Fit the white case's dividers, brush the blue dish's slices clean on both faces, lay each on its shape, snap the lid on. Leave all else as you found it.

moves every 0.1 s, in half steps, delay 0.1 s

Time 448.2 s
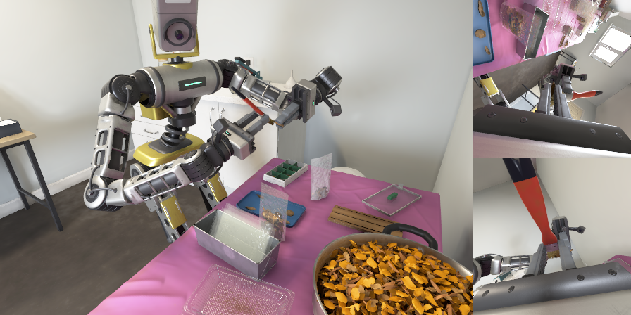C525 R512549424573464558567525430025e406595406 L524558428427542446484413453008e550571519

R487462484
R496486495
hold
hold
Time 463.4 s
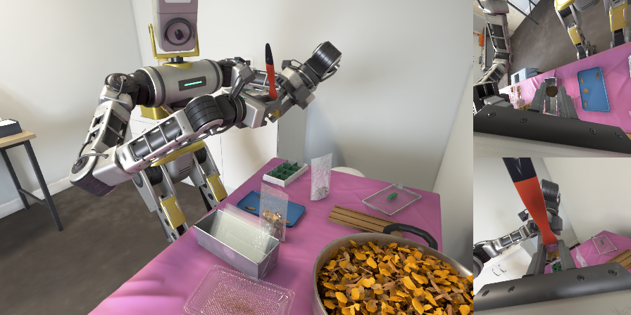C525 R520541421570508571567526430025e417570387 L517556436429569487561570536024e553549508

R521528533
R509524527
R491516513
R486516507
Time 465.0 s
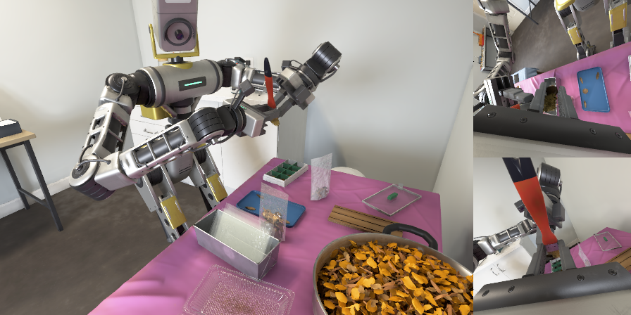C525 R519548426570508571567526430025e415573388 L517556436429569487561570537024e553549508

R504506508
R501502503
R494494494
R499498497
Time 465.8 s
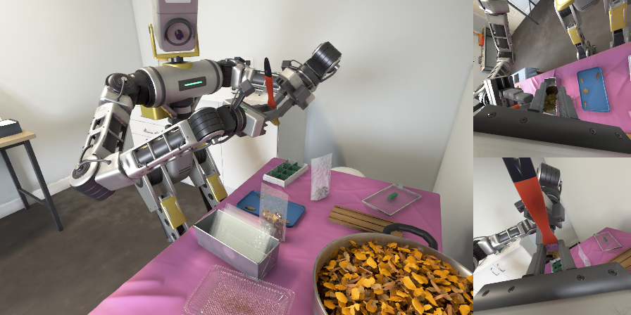C525 R519548426570508571567526430025e415573388 L517556436429569487561570537024e553549508

R504506508
R501502503
R496492492
R499498497
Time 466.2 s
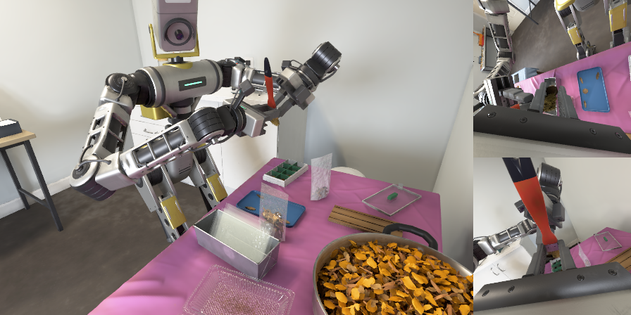C525 R519547426570508571567526430025e415573388 L517556436429569487561570537024e553549508

R506508506
R501502503
R494492494
R498498499
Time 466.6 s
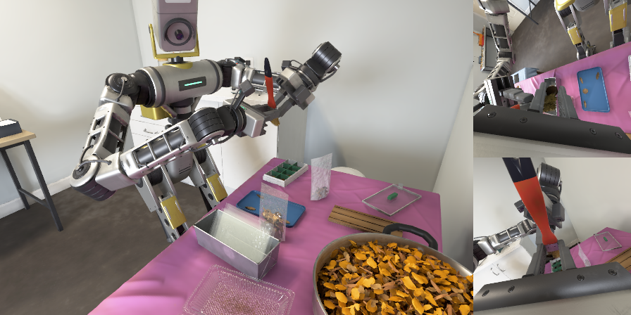C525 R519547426570507571567526430025e415573388 L517556436429569487561570537024e553549508

R506508506
R502502501
R496492492
R498498499
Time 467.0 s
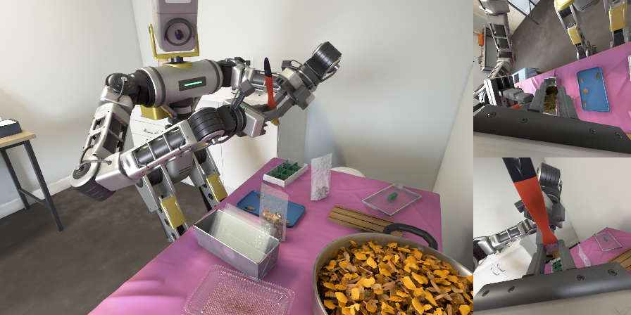C525 R519547426570507571567526430025e415573388 L517556436429569487561570537024e553549508

R504508508e500500500
R501502503e497496498
R496492492
R499498497
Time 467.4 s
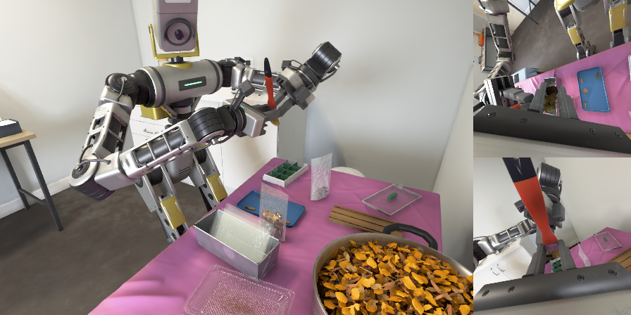C525 R519547426570507571567526430025e415573388 L517556436429569487561570537024e553549508

R506506506
R501502503
R494494494
R498498499
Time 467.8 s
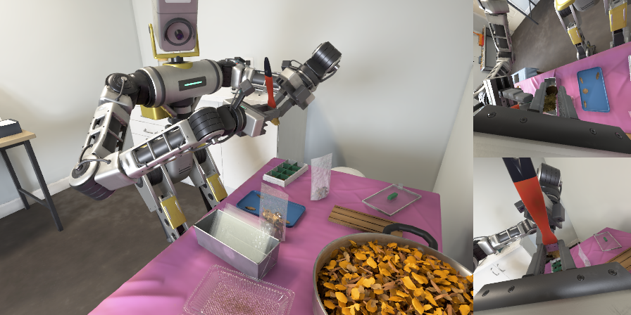C525 R519547426570508571567526430025e415573388 L517556436429569487561570537024e553549508

R506506506
R502502501
R496494492
R498498499
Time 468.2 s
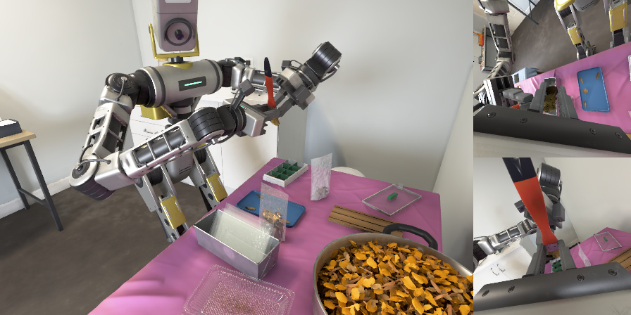C525 R519547426570508571567526430025e415573388 L517556436429569487561570537024e553549508

R504506508
R501502503
R496494492
R499498497
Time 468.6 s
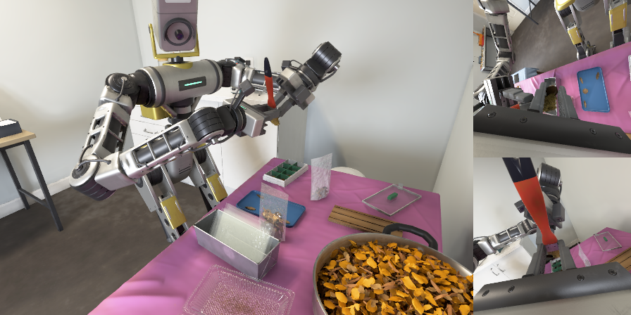C525 R519547426570508571567526430025e415573388 L517556436429569487561570537024e553549508

R506506506
R501502503
R494494494
R498498499
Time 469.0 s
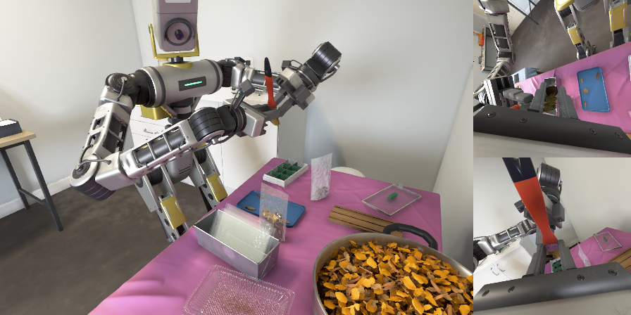C525 R519548426570508571567526430025e415573388 L517556436429569487561570537024e553549508

R506506506
R502502501
R496494492
R498498499
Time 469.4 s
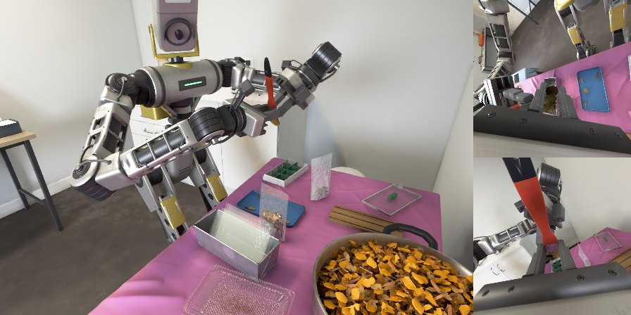C525 R519548426570508571567526430025e415573388 L517556436429569487561570537024e553549508

R504506508
R501502503
R496494492
R499498497
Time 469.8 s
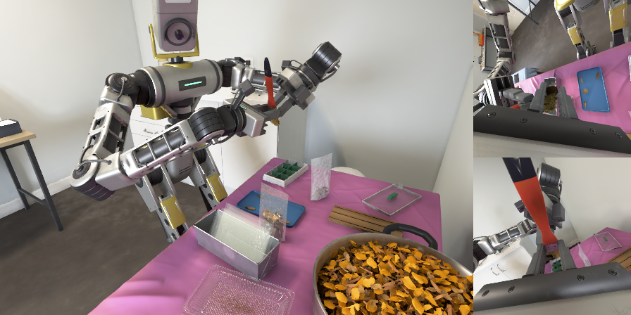C525 R519548426570508571567526430025e415573388 L517556436429569487561570537024e553549508

R504506508
R501502503
R496494492
R499498497
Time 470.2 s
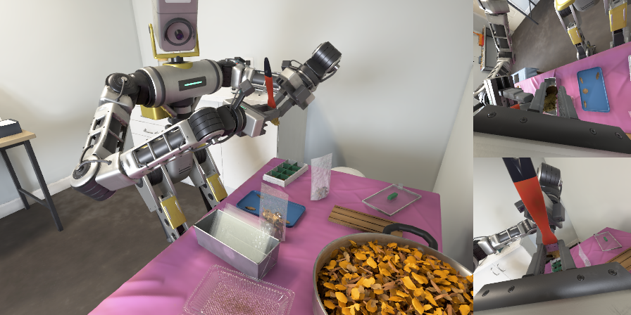C525 R519547426570508571567526430025e415573389 L517556436429569487561570537024e553549508

R504506508e501498498
R501502503e497496498
R494492491e495494497
R499498497e498500499
